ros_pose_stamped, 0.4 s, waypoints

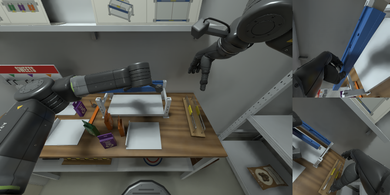R 456 -194 320, 0 0 -100, 100 0 0, 96, tips 15 -12 123, 21 106 124, 4 106 125, -13 107 122, -28 104 102. L 541 109 212, 16 56 -81, -99 6 -15, 8, tips 16 -36 123, 20 -59 125, 4 -60 125, -12 -55 122, -28 -56 109. Base. Head 0 37. Camera 131 -1 523, 73 0 -68, 0 -100 0
right_pose: {position: {x: 0.4557, y: -0.1941, z: 0.3202}, orientation: {x: -0.707, y: -0.707, z: 0.001, w: 0.001}}
right_gripper: {position: 0.0960}
right_thumb: {thumb_x: 0.0149, thumb_y: -0.0120, thumb_z: 0.1231}
right_index: {index_x: 0.0211, index_y: 0.1056, index_z: 0.1242}
right_middle: {middle_x: 0.0039, middle_y: 0.1063, middle_z: 0.1253}
right_ring: {ring_x: -0.0125, ring_y: 0.1067, ring_z: 0.1216}
right_little: {little_x: -0.0282, little_y: 0.1044, little_z: 0.1022}
left_pose: {position: {x: 0.5405, y: 0.1093, z: 0.2120}, orientation: {x: -0.670, y: 0.676, z: 0.150, w: 0.267}}
left_gripper: {position: 0.0085}
left_thumb: {thumb_x: 0.0157, thumb_y: -0.0359, thumb_z: 0.1229}
left_index: {index_x: 0.0203, index_y: -0.0590, index_z: 0.1251}
left_middle: {middle_x: 0.0044, middle_y: -0.0597, middle_z: 0.1250}
left_ring: {ring_x: -0.0121, ring_y: -0.0550, ring_z: 0.1220}
left_little: {little_x: -0.0278, little_y: -0.0565, little_z: 0.1093}
base: {forward: 0.0000, left: 0.0000, turn_left: 0.000}
head: {pan: 0.000, tilt: 0.650}

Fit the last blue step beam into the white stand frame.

right_pose: {position: {x: 0.4549, y: -0.1944, z: 0.3200}, orientation: {x: -0.707, y: -0.707, z: 0.001, w: 0.001}}
left_pose: {position: {x: 0.5075, y: 0.0693, z: 0.2036}, orientation: {x: -0.672, y: 0.672, z: 0.140, w: 0.278}}
left_gripper: {position: 0.0000}
left_thumb: {thumb_x: 0.0177, thumb_y: -0.0550, thumb_z: 0.1155}
left_index: {index_x: 0.0198, index_y: -0.0437, index_z: 0.1191}
left_middle: {middle_x: 0.0047, middle_y: -0.0545, middle_z: 0.1227}
left_ring: {ring_x: -0.0121, ring_y: -0.0549, ring_z: 0.1221}
left_little: {little_x: -0.0277, little_y: -0.0569, little_z: 0.1093}
base: {forward: 0.0002, left: -0.0001, turn_left: 0.000}
head: {pan: 0.000, tilt: 0.649}
